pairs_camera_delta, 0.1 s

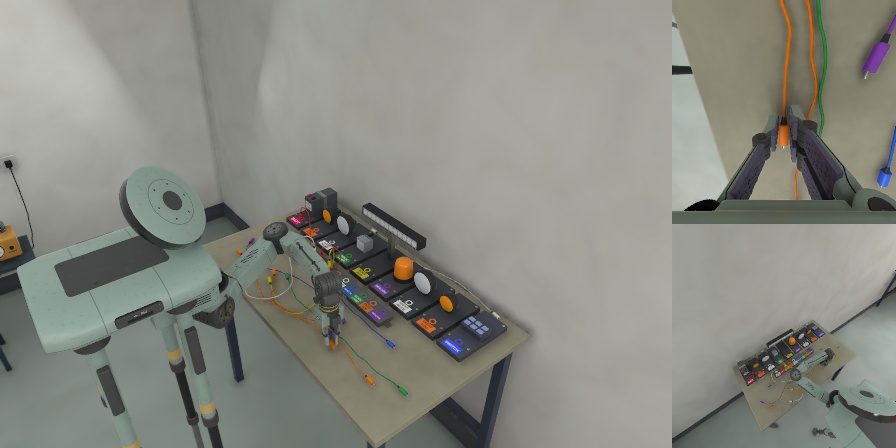R -21 390 1725, 1 84 55, 84 -31 44, 12. Base. Camera 1301, -1 -84 -55

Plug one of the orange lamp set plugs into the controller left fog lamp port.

position x=+1 y=-29 z=-1 rotation rx=+1.6 ry=+4.8 rz=+3.6 grip=-12 | base forward=+0 left=+0 turn_left=+0.0
